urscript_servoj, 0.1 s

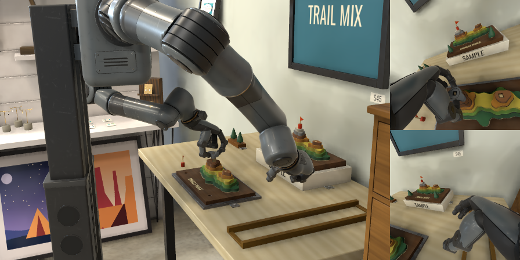R joints 43 78 -82 114 128 -3 -8, 461 -165 120, -16 65 -74, 97 24 0, 64, tips 17 6 124, 27 87 125, 6 87 125, -13 41 66. L joints -28 23 -51 122 -43 -80 94, 315 124 85, 8 -11 -99, -76 -65 2, 15, tips 17 -24 108, 26 -67 109, 6 -44 66, -14 -43 58. Torso joints 834. Base. Camera 111 -1261 566, 10 96 -27, 99 -11 -3
servoj([0.7538, 1.3677, -1.4310, 1.9813, 2.2362, -0.0579, -0.1318]) # right
rq_move(85) # right
set_thumb([0.017, 0.006, 0.124]) # right
set_index([0.027, 0.087, 0.125]) # right
set_middle([0.006, 0.087, 0.125]) # right
set_ring([-0.013, 0.041, 0.066]) # right
servoj([-0.4863, 0.3976, -0.8917, 2.1324, -0.7471, -1.3905, 1.6479]) # left
rq_move(214) # left
set_thumb([0.017, -0.024, 0.108]) # left
set_index([0.026, -0.067, 0.109]) # left
set_middle([0.006, -0.044, 0.066]) # left
set_ring([-0.014, -0.043, 0.058]) # left
set_torso([0.834])
set_base([0.000, 0.000, 0.0000])

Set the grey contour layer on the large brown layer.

servoj([0.7551, 1.3674, -1.4323, 1.9811, 2.2363, -0.0576, -0.1313]) # right
set_thumb([0.017, 0.007, 0.124]) # right
set_index([0.028, 0.086, 0.125]) # right
set_middle([0.006, 0.087, 0.124]) # right
servoj([-0.4858, 0.3974, -0.8894, 2.1171, -0.7470, -1.3781, 1.6567]) # left
rq_move(223) # left
set_thumb([0.018, -0.026, 0.107]) # left
set_index([0.026, -0.063, 0.108]) # left
set_middle([0.006, -0.044, 0.065]) # left
set_ring([-0.014, -0.042, 0.058]) # left
set_base([0.000, 0.000, 0.0001])
